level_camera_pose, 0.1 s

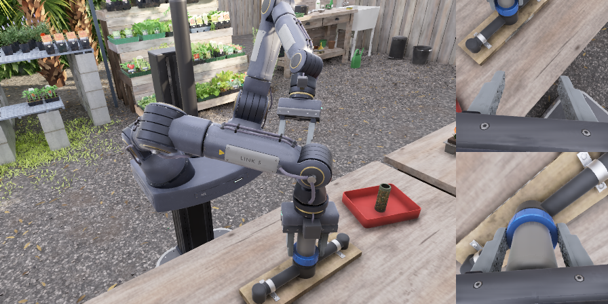R 146 543 497, 0 100 1, 100 0 -4, 56. L 156 400 728, -21 79 -58, -94 0 34, 62. Base. Camera 622, -3 49 87, 100 5 0
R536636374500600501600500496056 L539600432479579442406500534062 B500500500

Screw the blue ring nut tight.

R537636374500600500588500452042
